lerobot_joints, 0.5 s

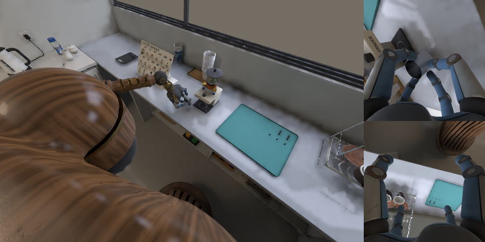R joints 102 98 -61 134 116 -105 -15, 365 -469 1303, 0 0 -100, 61 79 0, 195, tips 0 -110 179, 109 0 179, 0 109 179, -109 0 179. L joints 87 74 -103 113 78 -54 30, 638 402 959, 40 -35 -85, -92 -14 -38, 46, tips 0 24 174, 45 7 177, -7 -41 177, -22 0 172. Torso joints 405. Base. Camera 93 42 1639, 47 33 -82, 57 -82 0
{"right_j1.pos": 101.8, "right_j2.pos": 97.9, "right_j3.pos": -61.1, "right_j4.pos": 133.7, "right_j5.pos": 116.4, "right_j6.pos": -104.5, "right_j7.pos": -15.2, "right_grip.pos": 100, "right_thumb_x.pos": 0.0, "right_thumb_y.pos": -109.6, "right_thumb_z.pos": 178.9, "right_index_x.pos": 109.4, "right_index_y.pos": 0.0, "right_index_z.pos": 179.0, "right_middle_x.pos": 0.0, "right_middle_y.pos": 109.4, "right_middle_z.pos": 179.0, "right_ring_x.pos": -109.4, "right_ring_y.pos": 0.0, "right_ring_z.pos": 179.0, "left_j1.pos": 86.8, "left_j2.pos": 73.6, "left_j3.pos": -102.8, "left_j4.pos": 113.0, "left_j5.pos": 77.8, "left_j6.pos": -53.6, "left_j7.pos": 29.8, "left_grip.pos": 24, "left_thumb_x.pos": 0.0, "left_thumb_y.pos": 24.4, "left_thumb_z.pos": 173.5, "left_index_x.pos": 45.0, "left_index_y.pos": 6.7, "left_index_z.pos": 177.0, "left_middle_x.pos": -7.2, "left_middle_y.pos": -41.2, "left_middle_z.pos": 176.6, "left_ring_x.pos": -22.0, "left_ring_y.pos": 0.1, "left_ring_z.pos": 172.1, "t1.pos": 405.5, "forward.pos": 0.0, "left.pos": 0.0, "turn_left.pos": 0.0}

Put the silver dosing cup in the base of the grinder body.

{"right_j1.pos": 101.8, "right_j2.pos": 97.9, "right_j3.pos": -61.1, "right_j4.pos": 133.7, "right_j5.pos": 116.4, "right_j6.pos": -104.5, "right_j7.pos": -15.2, "right_grip.pos": 100, "right_thumb_x.pos": 0.0, "right_thumb_y.pos": -109.6, "right_thumb_z.pos": 178.9, "right_index_x.pos": 109.4, "right_index_y.pos": 0.0, "right_index_z.pos": 179.0, "right_middle_x.pos": 0.0, "right_middle_y.pos": 109.4, "right_middle_z.pos": 179.0, "right_ring_x.pos": -109.4, "right_ring_y.pos": 0.0, "right_ring_z.pos": 179.0, "left_j1.pos": 86.8, "left_j2.pos": 73.1, "left_j3.pos": -103.2, "left_j4.pos": 112.5, "left_j5.pos": 77.4, "left_j6.pos": -53.3, "left_j7.pos": 29.5, "left_grip.pos": 16, "left_thumb_x.pos": 0.0, "left_thumb_y.pos": 24.3, "left_thumb_z.pos": 174.1, "left_index_x.pos": 33.2, "left_index_y.pos": -0.3, "left_index_z.pos": 173.7, "left_middle_x.pos": -0.5, "left_middle_y.pos": -30.7, "left_middle_z.pos": 173.0, "left_ring_x.pos": -22.1, "left_ring_y.pos": 0.1, "left_ring_z.pos": 172.1, "t1.pos": 405.6, "forward.pos": 0.1, "left.pos": 0.0, "turn_left.pos": 0.0}
